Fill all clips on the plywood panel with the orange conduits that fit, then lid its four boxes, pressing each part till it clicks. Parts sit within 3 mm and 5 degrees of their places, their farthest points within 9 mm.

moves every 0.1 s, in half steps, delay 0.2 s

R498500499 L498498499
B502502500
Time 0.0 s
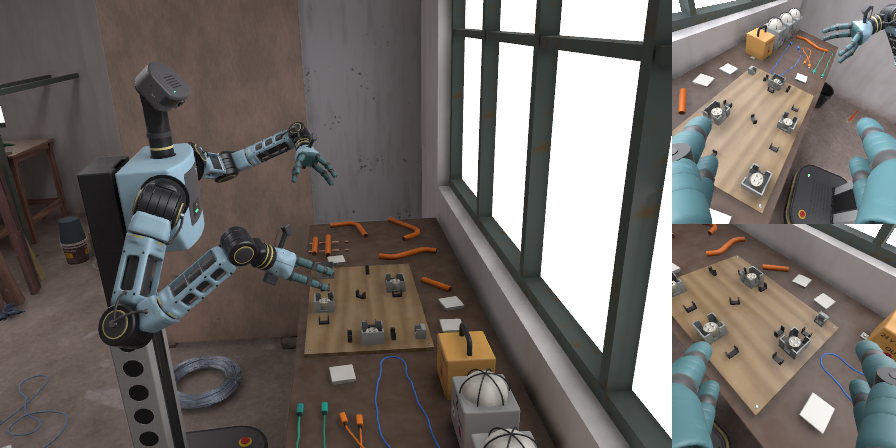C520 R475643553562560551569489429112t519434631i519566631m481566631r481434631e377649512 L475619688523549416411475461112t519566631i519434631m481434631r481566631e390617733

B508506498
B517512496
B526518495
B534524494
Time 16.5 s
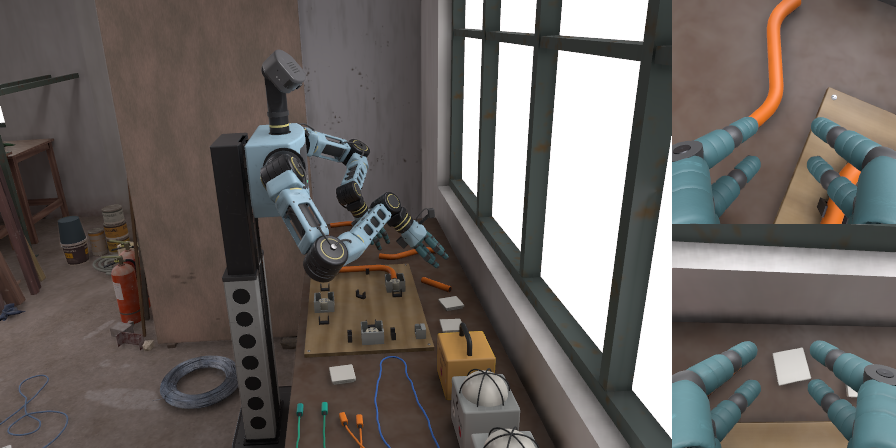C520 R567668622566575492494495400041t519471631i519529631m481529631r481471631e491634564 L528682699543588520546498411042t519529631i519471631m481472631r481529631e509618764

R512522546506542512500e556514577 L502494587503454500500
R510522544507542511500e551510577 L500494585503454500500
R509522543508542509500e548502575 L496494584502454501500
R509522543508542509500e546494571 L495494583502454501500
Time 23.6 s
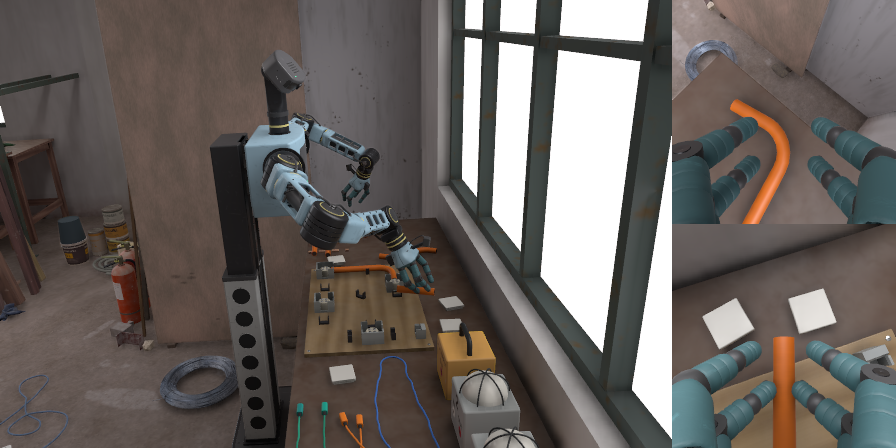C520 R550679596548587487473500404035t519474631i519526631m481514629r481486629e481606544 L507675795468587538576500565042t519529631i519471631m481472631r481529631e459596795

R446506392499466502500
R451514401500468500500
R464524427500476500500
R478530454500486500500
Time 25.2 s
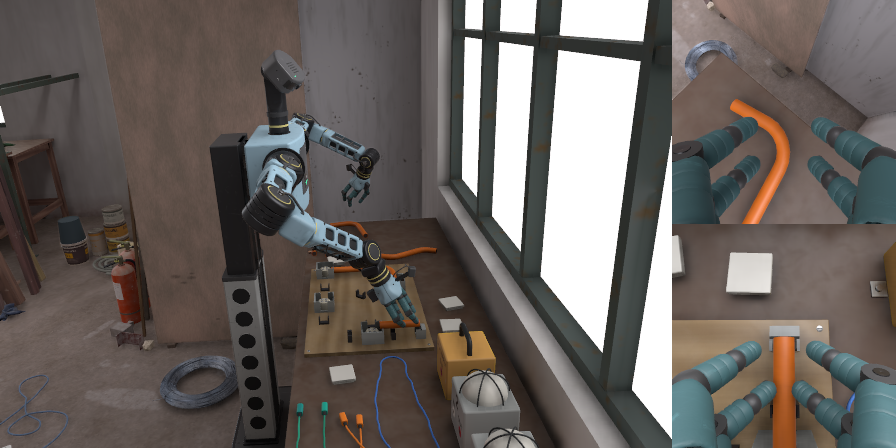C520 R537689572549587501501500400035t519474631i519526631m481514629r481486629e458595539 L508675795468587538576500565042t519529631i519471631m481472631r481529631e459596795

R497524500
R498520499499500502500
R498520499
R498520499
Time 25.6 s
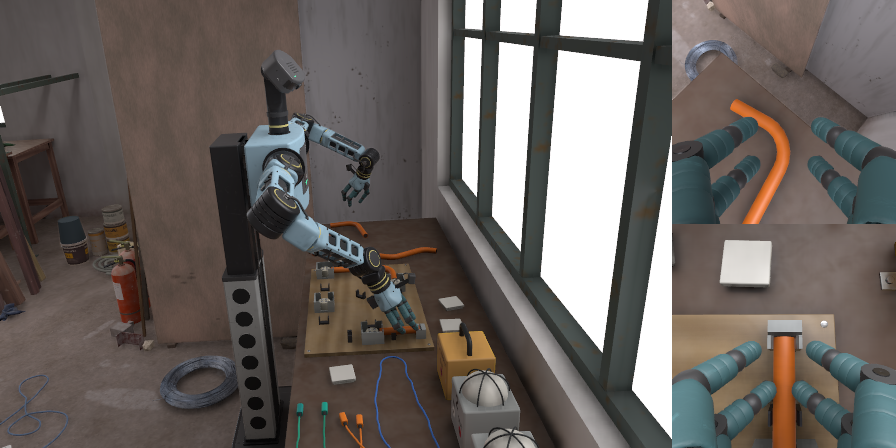C520 R537693572549587501501500400035t519474631i519526631m481514629r481486629e460597540 L507675795468587538576500565042t519529631i519471631m481472631r481529631e459596795

R497526500
R498530499
hold
R498528496
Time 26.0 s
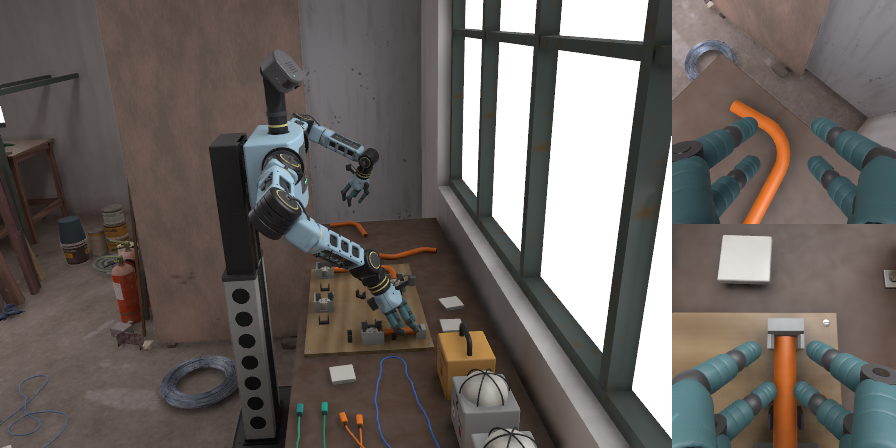C520 R537694572549587500502499400035t519474631i519526631m481516628r481487628e461598540 L507675796468587537576500565042t519529631i519471631m481472631r481529631e459596795

hold
hold
R498510496m500492498r500506498 L501510496
R498496496m500500501r500500501 L501526496
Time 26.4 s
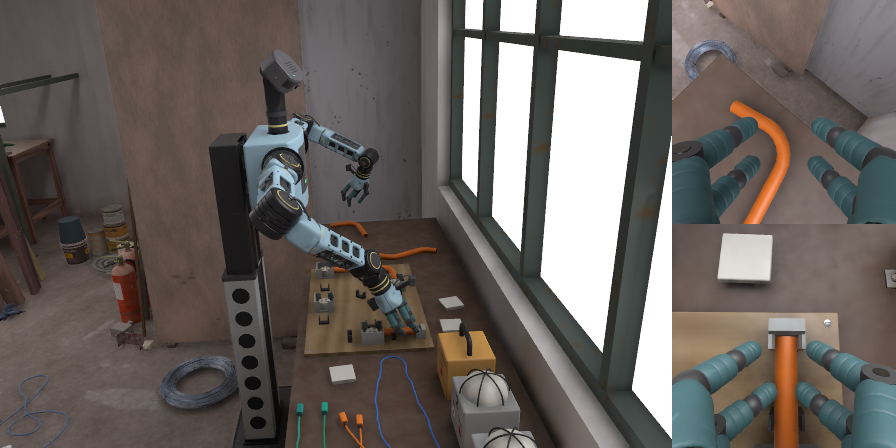C520 R537694572548587500502499400035t519474631i519526631m481516628r481487627e462598540 L507675796468587537576500565042t519529631i519471631m481472631r481529631e459596795

R498492496t500498500i500502500m500502500r500498500 L501544496
R497488497t500495500i500505500m500504500r500496500 L500554497
R496470499t500496500i500504500m500504500 L498550499500500500500
R497444500i500502500 L497540500
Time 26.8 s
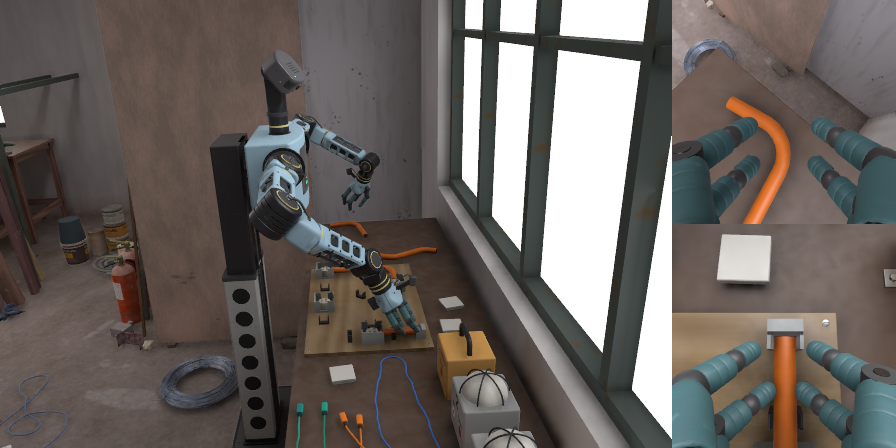C520 R537693572548588501501500400038t519473631i519527631m481518628r481484628e460597540 L508682795467587538576500565042t519529631i519471631m481472631r481529631e461598795

R497412500501500498500m500506502r500492502 L497522500
R500390500m500507502r500491502 L497510500
R498376499m500507502r500491503
R498370499t500501500r500493502e440466508
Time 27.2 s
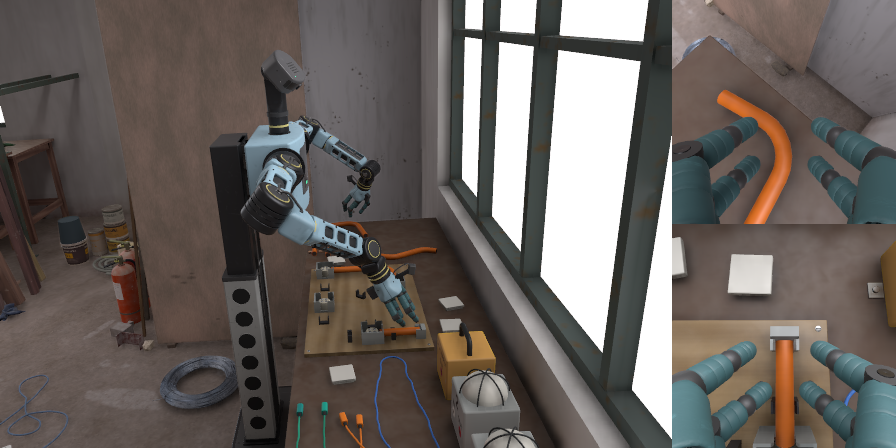C520 R537681572549587501501500400043t519470631i519529631m481523629r481478629e454592540 L507687795467587538576500566042t519529631i519471631m481472631r481529631e464599795

R500366500m500503501
R499364502m500502501
R499366502
R497366500
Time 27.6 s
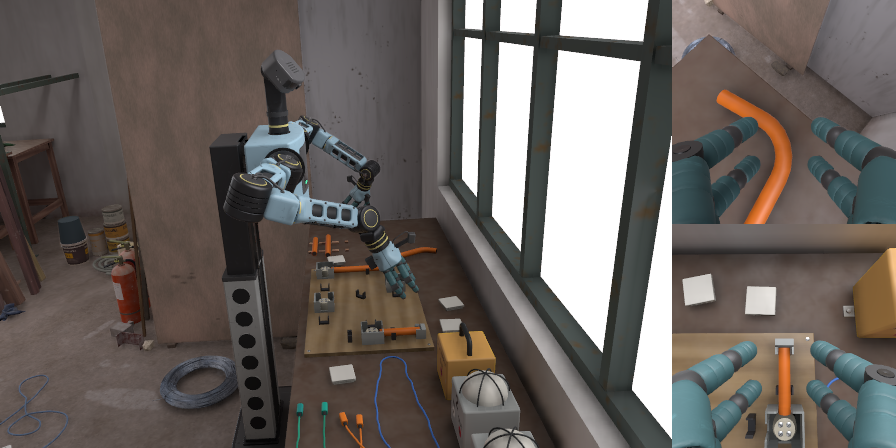C520 R537658572549587501501500400042t519471631i519529631m481528631r481472631e444586541 L507687795467587538576500566042t519529631i519471631m481472631r481529631e464599794

R498370499
R498376499e492510501
R497398500e501512498
R499424502
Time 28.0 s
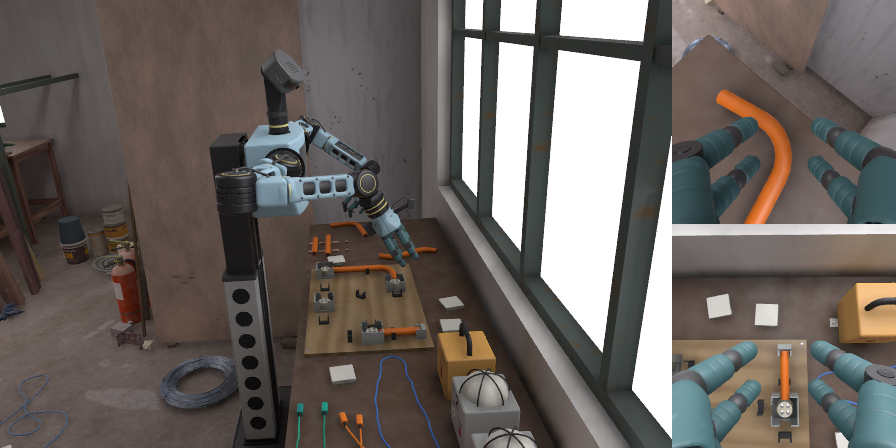C520 R537635572549587501501500400042t519471631i519529631m481529631r481472631e440585543 L507687795467587538576500565042t519529631i519471631m481472631r481529631e464599794

R498456499
R498480499
hold
hold
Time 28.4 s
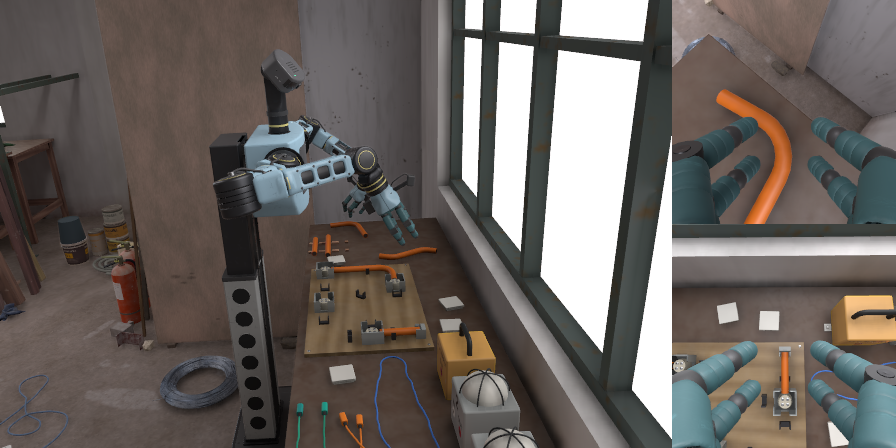C520 R537625572549587501501500400042t519471631i519529631m481529631r481472631e440586542 L508687795467587538576500565042t519529631i519471631m481472631r481529631e464599794

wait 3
L497500500
hold
hold
L496516502500498500500t500497499i500504499m500504499r500495499
L496532502t500488497i500518496m500518496r500482495
L496544502t500495499i500508499m500508499r500492499
L496544502t500486497i500520494m500520494r500480494
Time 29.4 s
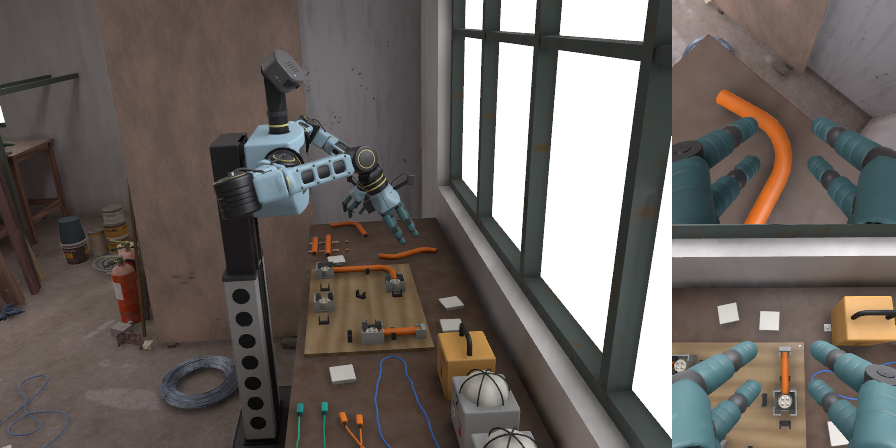C520 R537625572549587501501500400042t519471631i519529631m481529631r481472631e440586542 L507689795467587537575500566039t519528631i519473630m481473630r481527631e465600794

L494538501t500504502i500493502m500493502r500507502
L497528500
L497518497
hold
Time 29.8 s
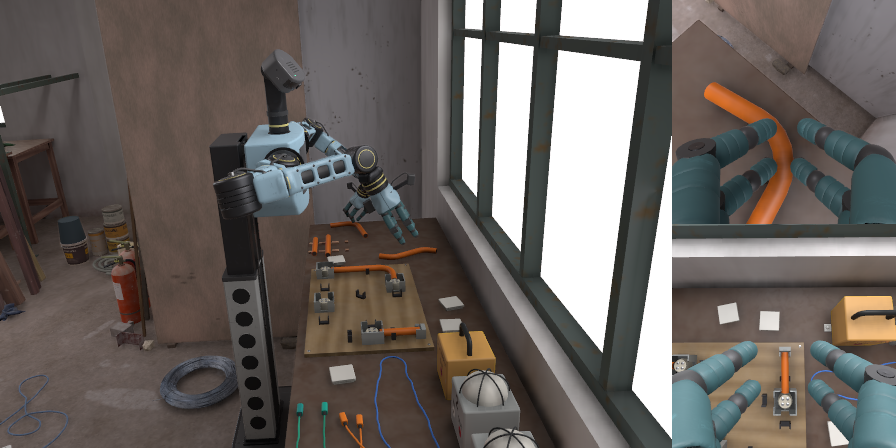C520 R537625572549587501501500400042t519471631i519529631m481529631r481472631e440586542 L507696796467586537575500566020t519520630i519484629m481484629r481516629e467602794

Lr500503501
hold
Lm500499500
Li500499500m500508500r500492500
Lm500513497r500486497
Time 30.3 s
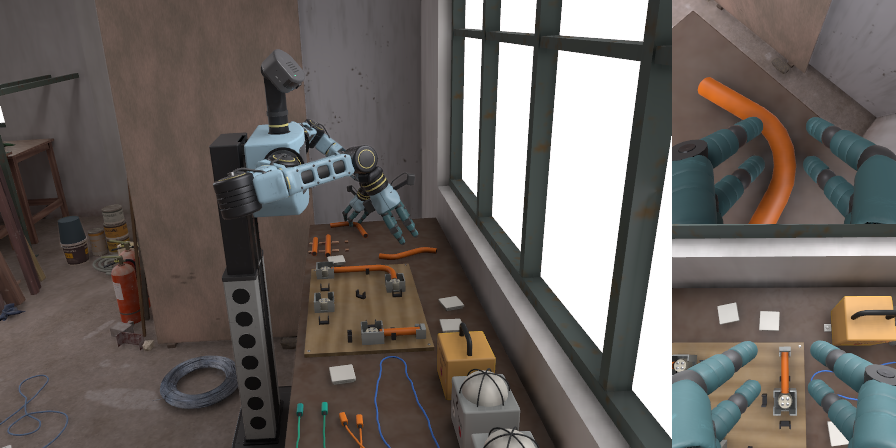C520 R537625572549587501501500400042t519471631i519529631m481529631r481472631e440586542 L507698796467587537575500566034t519525631i519475631m481475631r481525631e468603794

Lm500515496r500485496
Lm500515495r500485495
Lm500514494r500486494
Lm500514494r500486494
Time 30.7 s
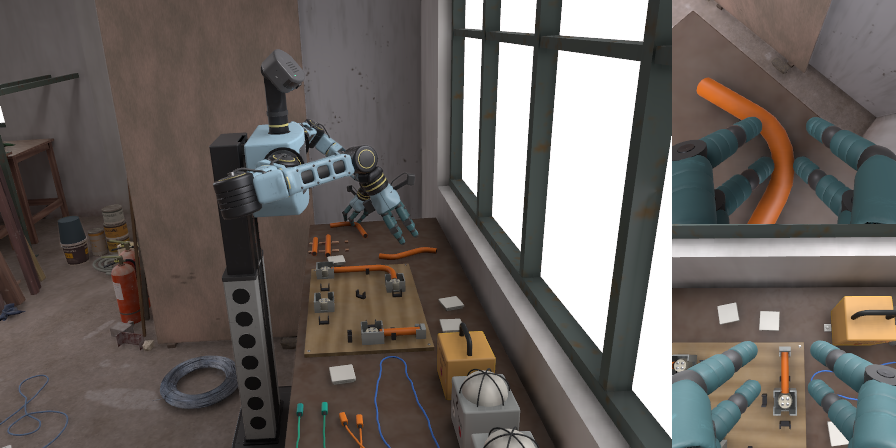C520 R537625572549587501501500400042t519471631i519529631m481529631r481472631e440586542 L507698796467587537575500566035t519525631i519475631m481485629r481515630e468603794

hold
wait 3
L497474500
L497448500
R497498500 L499416502
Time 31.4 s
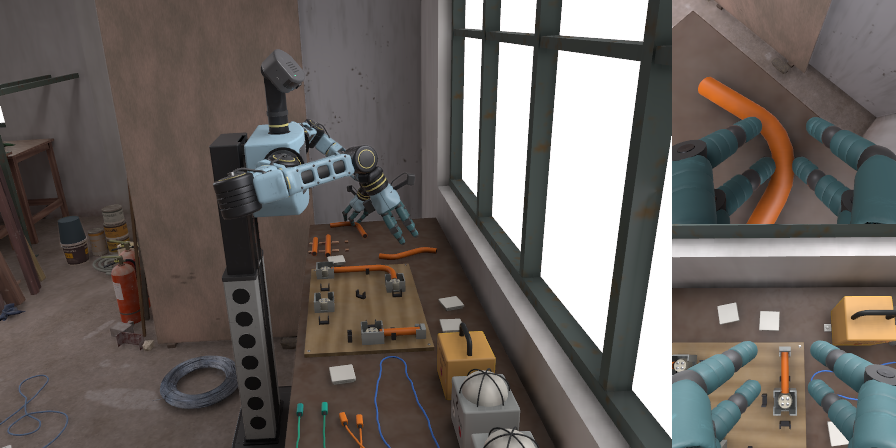C520 R537625572549587501501500400042t519471631i519529631m481529631r481472631e440586542 L507698796467587537575500566035t519525631i519475631m481485629r481515629e467603794

L497400500
L500404500
L498426499
L498456499
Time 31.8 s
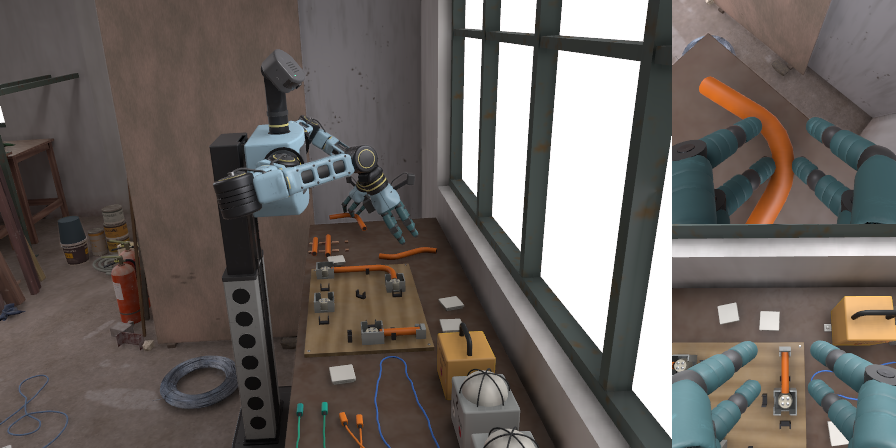C520 R537625572549587501501500400042t519471631i519529631m481529631r481472631e440586542 L507684796467587537575500566035t519525631i519474631m481485629r481515629e461597795

L497480500
hold
hold
hold
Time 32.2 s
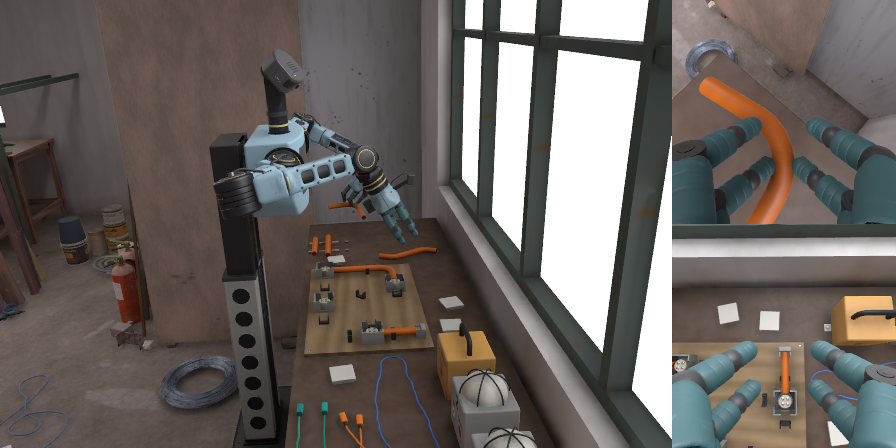C520 R537625572549587501501500400042t519471631i519529631m481529631r481472631e441586542 L507676796467587537575500566035t519525631i519474631m481485629r481515629e459595795

hold
B495496500
B486490500
B476482500
B467475500
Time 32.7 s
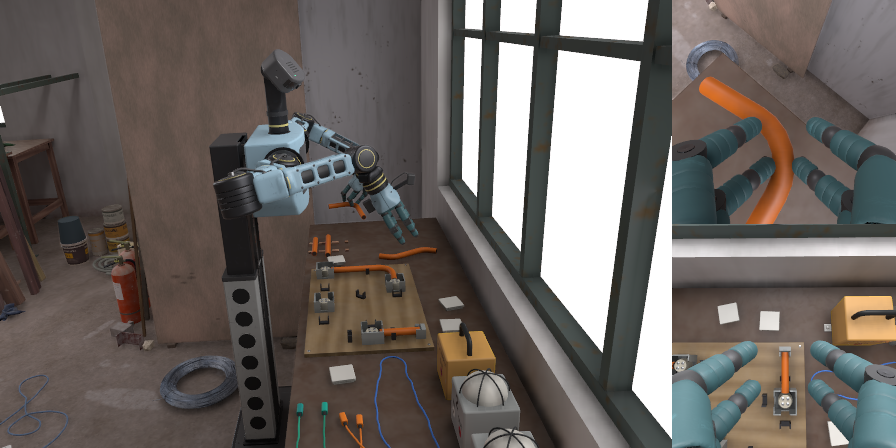C520 R537625572548588501501500400042t519471631i519529631m481529631r481472631e438586540 L506677795467587537575501566035t519525631i519474631m481485629r481515629e456595793

B459469499
B453465499
B449462500
B447460500
